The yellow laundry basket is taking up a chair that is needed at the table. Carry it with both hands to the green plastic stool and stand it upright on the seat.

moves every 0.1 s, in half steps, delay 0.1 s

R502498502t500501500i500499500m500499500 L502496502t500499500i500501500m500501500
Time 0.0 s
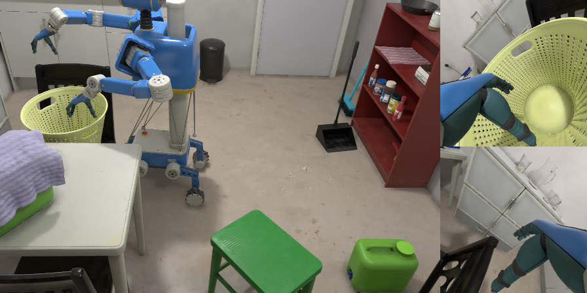C537 R272732766500600500400500506096t515488623i521606624m504606625e326708839 L342771671500600501600500494096t515512623i521394624m504394625e445713643

R503498492498502500500t500512501i500488501m500488500 L506492497500502502500t500489501i500512501m500512500
R506500475496506500500t500511501i500487501 L509484491500506504500i500513501e523514512
R511506449492514501500t500514501i500487501m500488500 L518472480503512506500t500485501i500513501m500512500e541534524
R515514424490520503500t500512500i500488500m500488500 L527458469503520510500t500487500i500512500m500512500e552554537
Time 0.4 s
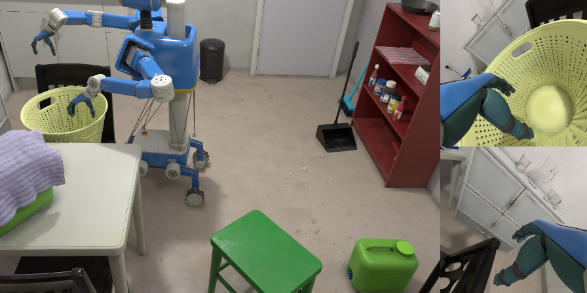C537 R272733761500600498401500510079t515500624i521592626m504595625e325708835 L344769670499600501599502490079t515501624i521407625m504405625e449716645

R519522404488526503500t500513500i500489500m500488500 L534450459505524512500t500487500i500512500m500512500e550568543
R518530398486528503500t500512500i500490500m500488500 L538446456505528512500t500488500i500510500m500512500e538584543
R518538396484528502500t500502500i500500499m500499500e505504405 L542450452505528512500t500498500i500499500m500501500e520592540
R518546400484528502500t501511499i500494499m500497499e510484413 L543456450503530512500t500488499i500506499m500503499e503592534
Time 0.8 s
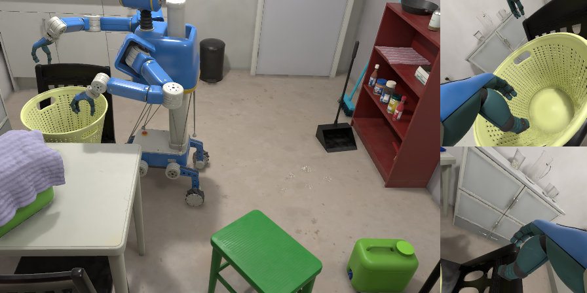C537 R275739741498599489404501528054t515513624i521581626m504582625e325710818 L350759661491599506596510473054t515487624i521419626m504418625e457731653

R519552404484528504500t500503500i500496500m500495500e514486412 L547468445503528512500t500497500i500504500m500505500e489594531
R517558410484528504500t500503500m500495500e520508412 L549482445505528512500t500497500m500505500e476590526
R516564414484528504500t500501500m500499500e524524411 L547502447505528512500t500499500m500500501e476574522
R515562424486526501500t501515498i500490499m500497499e528518419 L540520452505526510500t501485497i500510498m500503499
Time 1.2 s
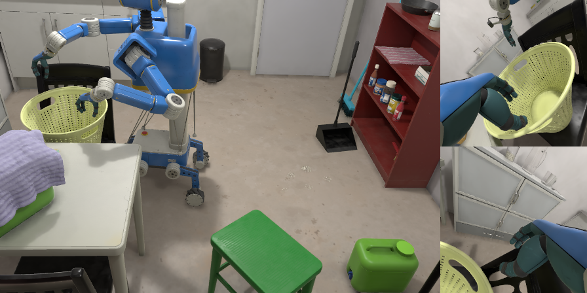C537 R278751722493598480411503545047t515516624i521577625m504579625e328710801 L359756651484598512588519456046t515483624i521423626m504421625e454748659

R512550441490520501500t500502500i500498500m500499500e526502431 L531526465503520508500t500501500i500500499m500502500
R510532459492514503500t499497500i500502500e519490450 L522522478501514506500i500498500m500502500e497514506
R506516479494508503500t499492501e511488471 L513512491500508504500
Ri500503500e507492487 Le498500502
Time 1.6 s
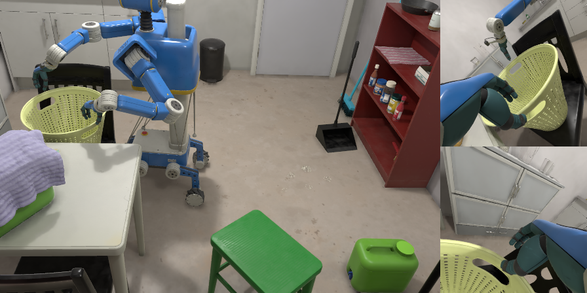C537 R279758712490596476416505554044t515518624i521576625m504578625e332709791 L363760645481597515581524447045t515482624i521423625m504423625e453752661

L502500502t500501500
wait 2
R502498502
hold
R502496502 L502494502
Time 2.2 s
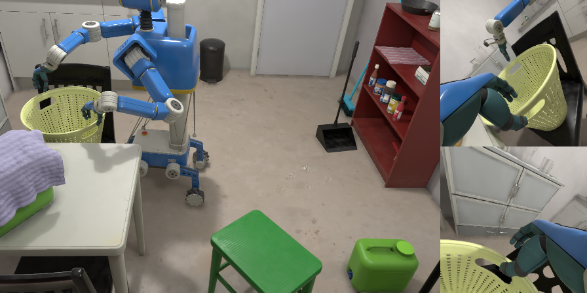C537 R279759713490596475416505554046t515517624i521577625m504578625e332710791 L363761645481597515581524447046t515483624i521423625m504423625e453752661

R502494504
hold
L502496502
hold
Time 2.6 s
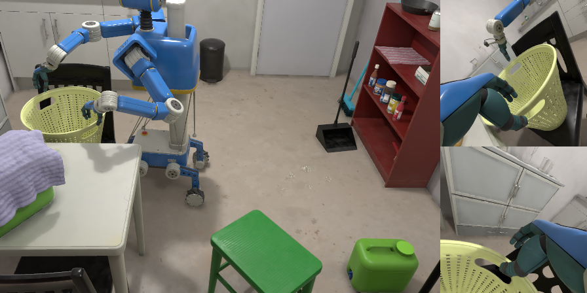C537 R279759713490596475416505554046t515517624i521577625m504578625e332710791 L363760645481597515581524447046t515483624i521423625m504423625e453752661

hold
R506508497t500506500i500495500m500495500 L499508506t500495500i500505500m500505500
R507520493e507500487 L497518510
R509530491i500495500m500495500e507494485 L493528513i500505500m500505500
R509534491t500505500i500495500m500495500e509490485 L491532515t500496500i500505500m500505500
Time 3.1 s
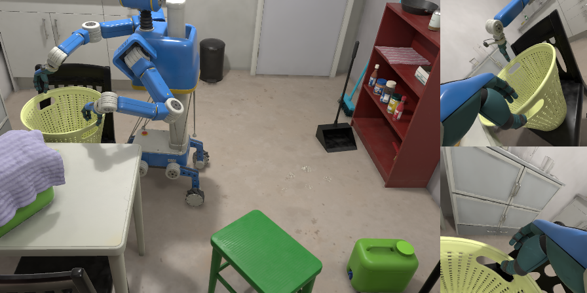C537 R280762712490596475416505554036t515522625i521572625m504573625e332709790 L362763646481597515581524447037t515479624i521427625m504427625e453753662

R511538493500498498500t500504500i500495500m500495500e507498485 L491536513498498498500t500496500i500505500m500505500
R511532493t500504500i500495500m500495500e509496485 L491532511i500505500m500505500
R510526497t500505500i500495500m500495500e505496487 L493526509t500496500i500505500m500505500
R508518499t500505500i500495500m500495500e505496489 L495516509t500496500i500505500m500505500
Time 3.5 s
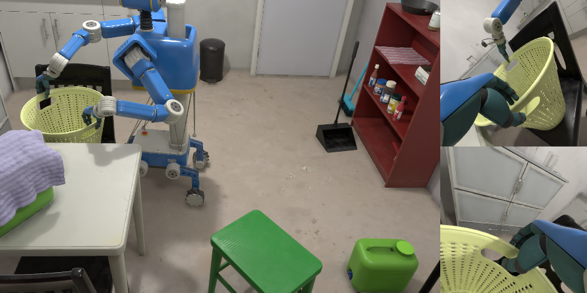C537 R282769710491596475416506554026t515526625i521567625m504567625e333708788 L360770648482597514582523448027t515475624i521433625m504433625e453756664

Rt500505500i500495500m500495500 L498508504t500496500i500505500m500505500
R502500500t500505500i500495500m500495500 Lt500496500i500505500m500505500
Rt500505500i500495500m500495500 Lt500496500i500505500m500505500
Rt500505500i500495500m500495500 Lt500496500i500505500m500505500
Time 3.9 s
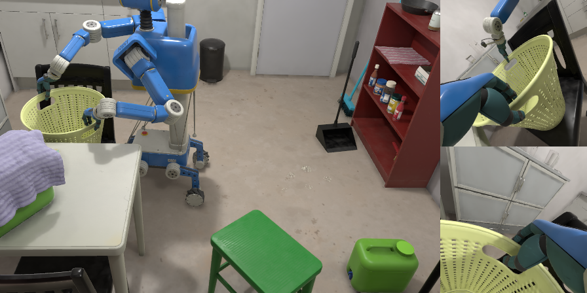C537 R282771710491596475416506554013t515532625i521561625m504561625e334708787 L360772649482597514582523448017t516471624i521439625m504439626e453757665

Rt500505500i500495500m500495500 Lt500496500i500505500m500505500
Rt500505500i500499500m500495500 L502496502t500495500i500505500m500505500
Rt500505500m500495500 Lt499495500i500506500m500506500
Rt500505500m500495500 Lt499495500i500506500m500506500
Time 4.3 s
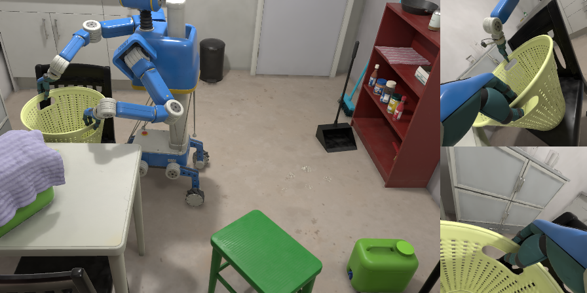C537 R282771710491596475416506554004t515538625i521559626m504556626e334708787 L360772649482597514582523448006t516466624i521445626m504445626e453757665

Ri500498500m500499500 Lt500495500
Rt500506497i500494498m500498498 Lt500495500
Rt501514494i499489496m500495497 Lt501490497i499508497m500503498
Rt502518491i499486494m500493496 Lt502480492i499515494m500507496
Lt503472486i498520490m501510494
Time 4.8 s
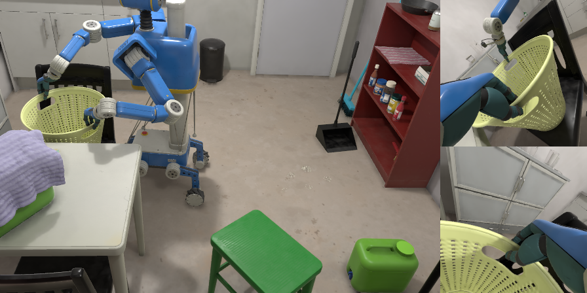C537 R282771710491596475416506554000t516543623i521556625m504554625e334708787 L360772649482597514582523448000t515462625i522449626m504449625e453757665

Rm501493497 Lt503473487m501509495
Rt502516493 Lt503472487i496520490m501510495
hold
hold
hold
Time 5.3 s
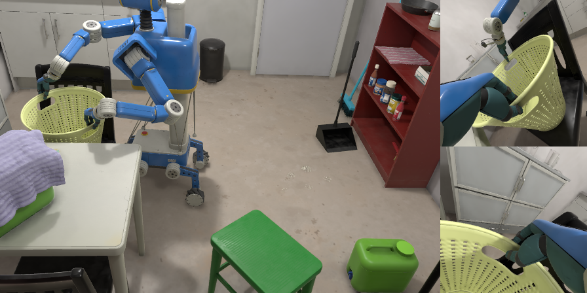C537 R282771710491596475416506554000t516543623i521556625m505554625e334708787 L360772649482597514582523448000t516462624i521449625m507451625e453757665

hold
R502492502
hold
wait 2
R507482505498502502500 L500482498500502500500
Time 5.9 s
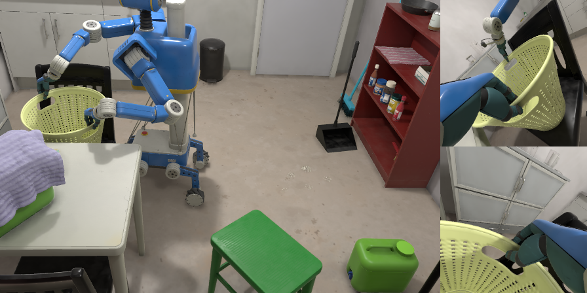C537 R282771710491596475416506554000t516543623i521556625m505554625e334708787 L360772649482597514582523448000t516462624i521450625m507451625e453757665

R511466511498504502500e497472506 L499468494500506500500
R524442516500510500500e499450510 L501444490500510500500
R536426521500514500500t501518493i499487495e501436508 L507428487500512500500
R554418523500516500500t502520491i499485494m500492496e503428512 L519418484500514500500
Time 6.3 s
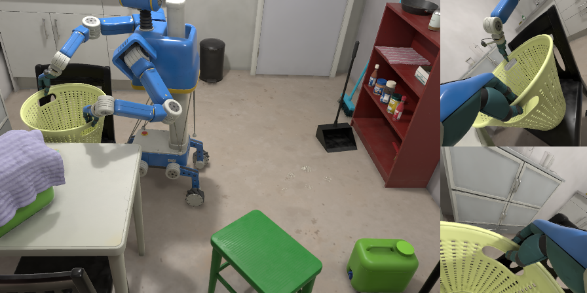C537 R285762712489596475419506558000t516543623i521556625m505554625e333700789 L360763647483597516579523443000t516462624i521450625m507451625e451753660

R567420526500516500500t502523489i499483492e507424513 L529420483500516500500
R579424527500516500500m500491495e507434513 L536424482498518500500
R585430526500516500500t502524488e509444511 L543432484498518500500
R591436525500516498500i496484493 L547438485500516500500
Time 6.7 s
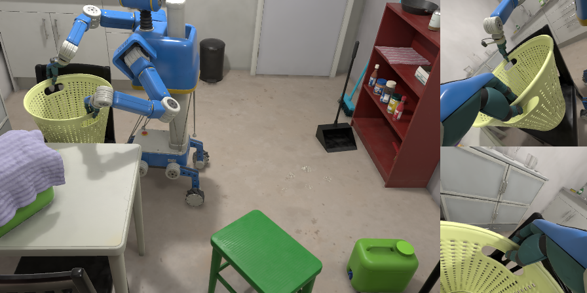C537 R299748716486596476426506567000t517542623i524555625m504553624e334687793 L366750643484597517572523435000t516462624i521450625m507451625e449746654

R595442523502516498500e518448498 L549442487500516500500
R597446523502516500500e533426489 L551446487500516500500
R592450521500516500500e541418488 L549452489500516500500
R574460517500514500500t503523489i499482492 L541462492500512500500
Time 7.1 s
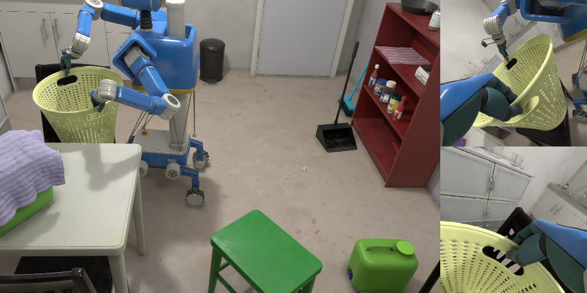C537 R317739720483596478433505574000t516543623i521555625m504553625e339674793 L375740640486597519565524428000t516462624i521450625m507451625e450741652

R551470513500510498500 L528472495500508500500
R527484509 L514482499
hold
hold
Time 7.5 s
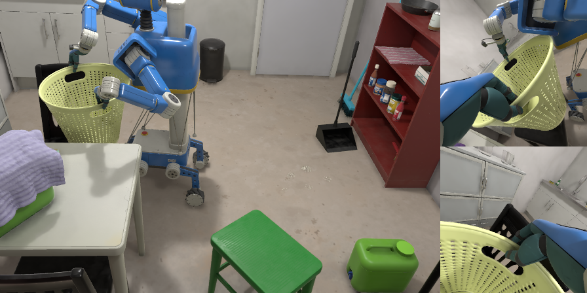C537 R323735721483596479437506577000t517542623i524555625m504553624e341670793 L379737639487597520562524425000t516462624i521450625m507451625e450739651

R502494502
hold
L502496504498502500500
Lt504471486i498519491
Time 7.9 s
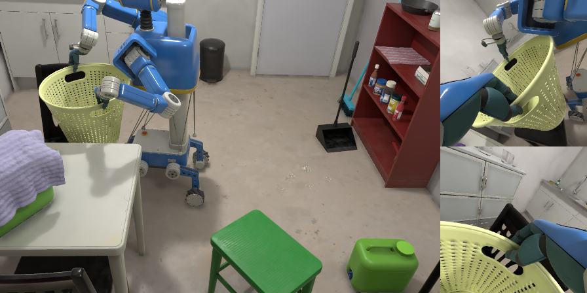C537 R323735721484596479437506577000t517542623i524555625m504553624e341670793 L379737639487597520562523425000t516462624i521450625m507451625e450739651

R502498504
L502494502500500500500
hold
hold
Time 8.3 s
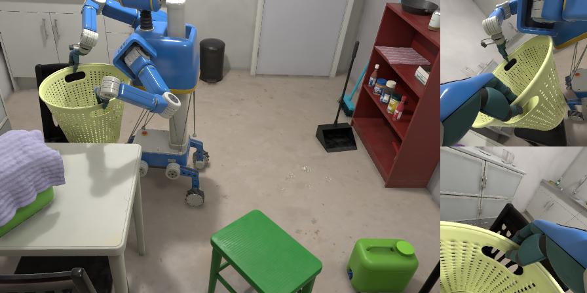C537 R323736721484596479437506577000t517542623i524555625m504553624e341671793 L379737639487597519562523425000t516462624i521449626m507451625e450739651

hold
Re495512494
Re484532498
Re476552498
R502496502i496482491m501492496e474562499
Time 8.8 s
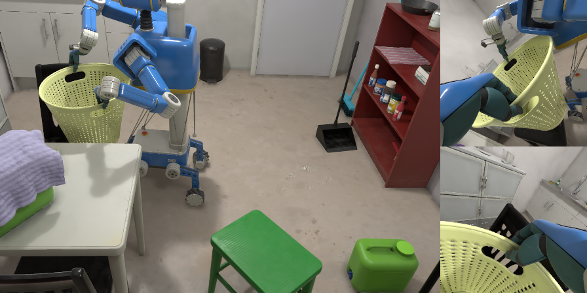C537 R323735721484596479437506577000t517542623i524555625m504553624e338676793 L379737639487597519562523425000t516462624i521449626m507451625e450739651

Re480556496
hold
Ri503483492m500492496
hold
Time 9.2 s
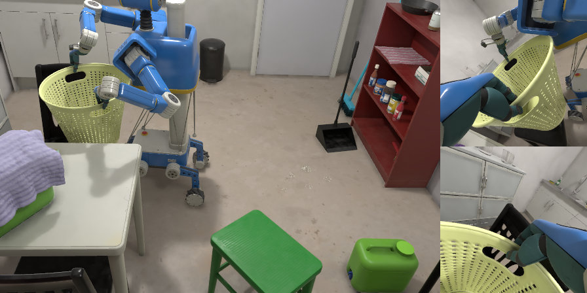C537 R323736721484596479437506577000t515542623i516555625m505553625e335683793 L379737639487597519562523425000t516462624i521449626m507451625e450739651

hold
hold
B496500500
B488500501
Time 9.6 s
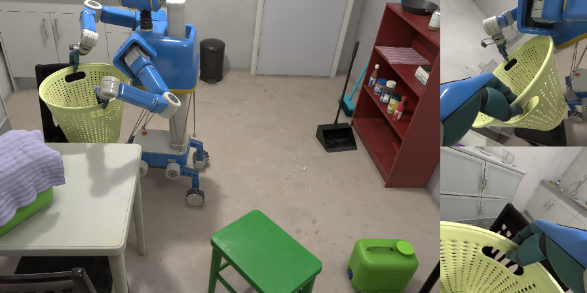C537 R323736721484596479436506577000t516543623i521555625m504553625e336683793 L379737639487597519562523425000t516462624i521449626m507451625e451739651

B477499503
B465498505
B455498505
B446498506
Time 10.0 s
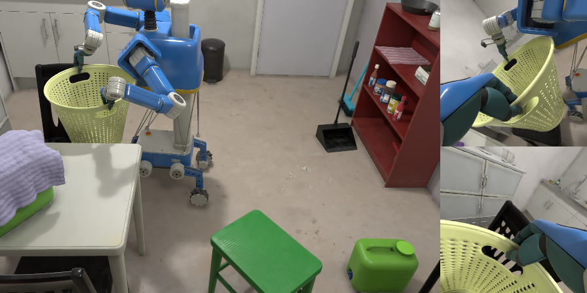C537 R334736720484596479436506576000t516543623i521555625m504553625e348683792 L390737639487597519562523425000t516462624i521449626m507451625e465739652

B439497507
B434497508
B430497509
B429497509
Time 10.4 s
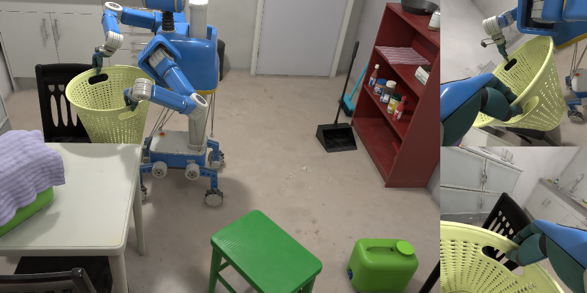C537 R361736718484596478434506575000t516543623i521555625m504553625e374683790 L419737638487597519564523427000t516462624i521449626m507451625e494739652

B431497508
B433497508
B437497508
B444497507
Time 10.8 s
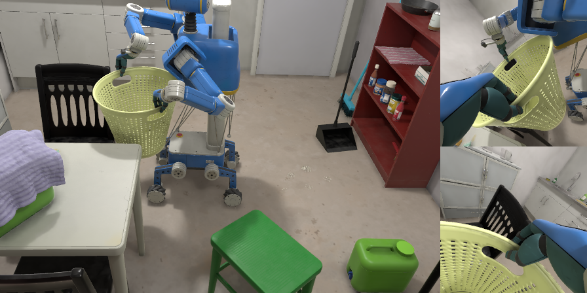C537 R391736716485596478432506573000t516543623i521555625m504553625e401683789 L450737637486597519566523428000t516462624i521449626m507451625e524739654

B452498506
B462499505
B472499503
B483499502
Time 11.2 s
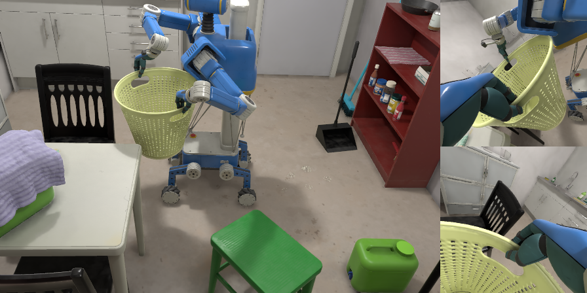C537 R411735716485596478431506572000t516543623i521555625m504553625e418683788 L472737637485597518567523429000t516462624i521449626m507451625e543739655

B494500502
B498503507
Ri498482491 B498508516
B494513527
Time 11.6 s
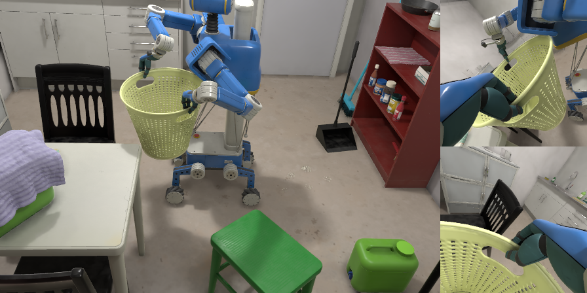C537 R414736714486596477430506571000t516543623i522555625m504553625e420683785 L476736637486597518568523430000t516462624i521449626m507451625e548739654

B492518537
B489522546
B487526554
Rt499524488i492482491 B485529563
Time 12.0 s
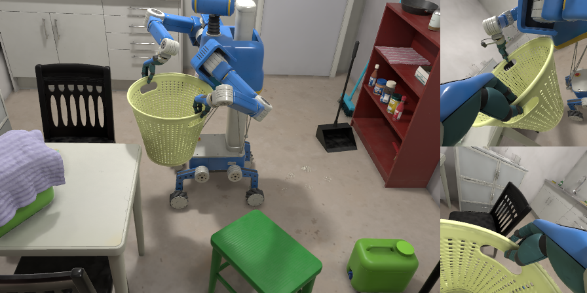C537 R425736695488596476423506563000t519542624i528554625m504552624e423683764 L495737626483597516575523438000t516462624i521450626m507451625e566739651

B483532569
B482534575
Ri500482491 B480536579
B480538583
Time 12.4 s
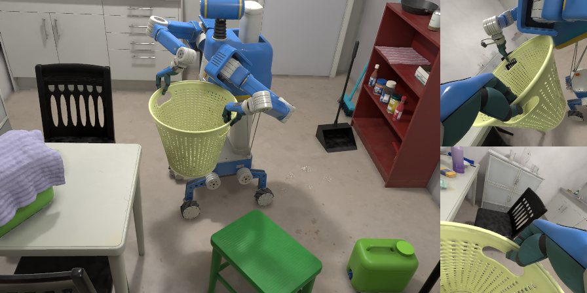C537 R449736667493596474411506546000t515543623i517555625m504553625e434683733 L532737613480597513586523455000t516462624i521449626m507451625e598739652

B479539585
B479539586
Ri495481491 B479539584
B480538582
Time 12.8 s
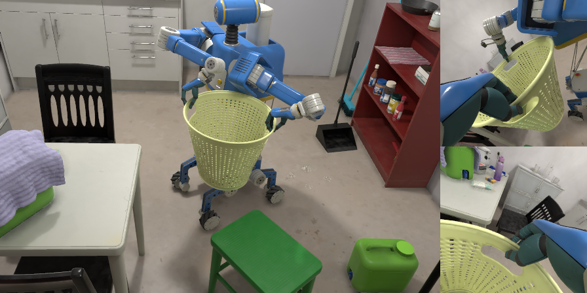C537 R486736639499596474403506524000t517542623i525554625m504553625e455683701 L579737607478597508594523477000t516462624i521450626m507451625e633739662

B480537581
B481534576
B483532569
B485530564
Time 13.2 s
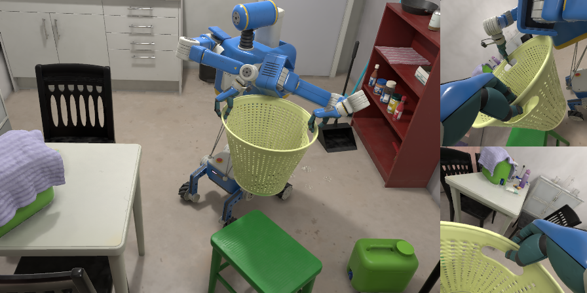C537 R524736623505596474400506501000t517542623i523555625m504553625e479683676 L623737612476597503597524499000t516462624i521449626m507451625e662739677

B487526557
B489522548
B491518538
B493514529
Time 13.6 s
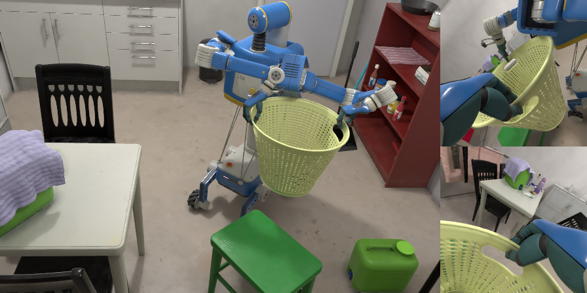C537 R553736617509596475401506486000t517542623i523555625m504553625e498683663 L652737621476597499596524514000t516462624i521449626m507451625e679739690

B496509519
B499504509
B505506507
B515516514
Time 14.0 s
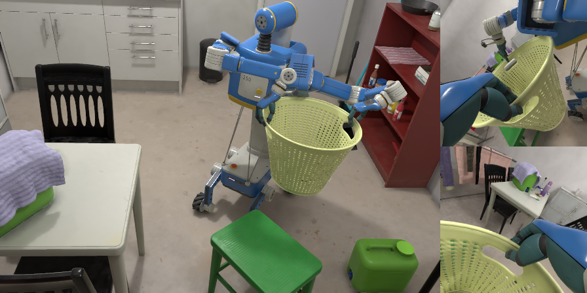C537 R561736616510596475402506481000t517542623i523555625m504553625e503683660 L660737625476597498595524518000t516462624i521449626m507451625e683739694

B525529525
B533538533
B537542536
B536540535
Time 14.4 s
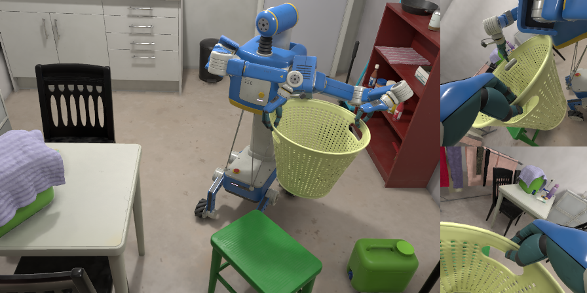C537 R574735601513596476404506474000t517542623i523555625m504553625e516683637 L671736617477597496594523526000t516462624i521449626m507451625e691739686

B530534531
B521523522
B510511510
hold
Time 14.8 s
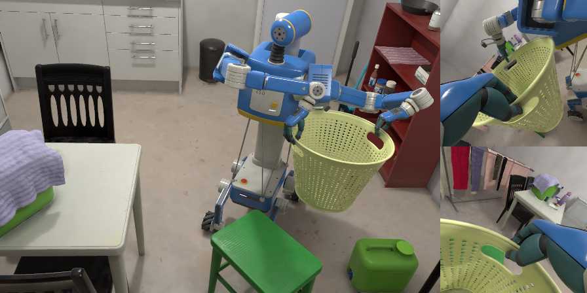C537 R590736584514597478406506466000t517542623i523555625m504553625e525682620 L686738608477597495592524533000t516462624i521450626m507451625e698739681

hold
Rt501523489i496480490
hold
hold
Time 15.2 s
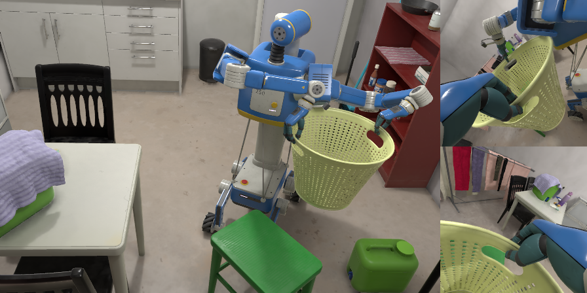C537 R588735586515596477406506466000t517542623i523555625m504553625e525683621 L684736610478597494592523532000t516462624i521449626m507451625e698739681

hold
hold
hold
hold
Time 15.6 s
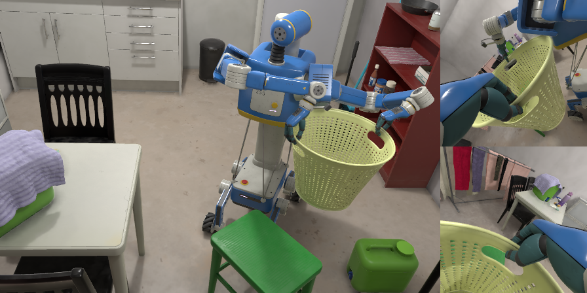C537 R589736585514596477406506466000t516542623i523555625m504553625e525683620 L685737609477597494592523533000t516462624i521450626m507451625e698739681

R481502488e492490503 L481500488
R463508471e478478506 L463508471
R437516448e465462511 L437516448
R419520433e459458516 L419520433
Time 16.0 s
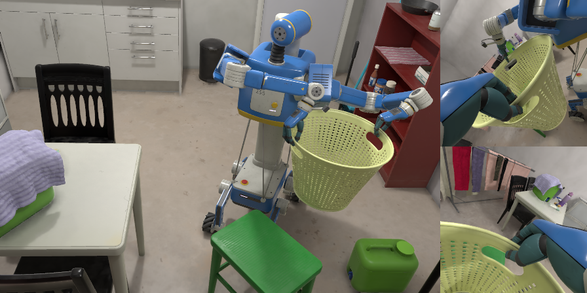C537 R585737581514596477406506466000t516542623i523555625m504553625e521679621 L681738605477597494592523533000t516462624i521450626m507451625e698740678

R408522424e453476511 L408524424
R406524425e452504501 L406524423
R408524424e449522495 L408524424
R408526424 L408524424
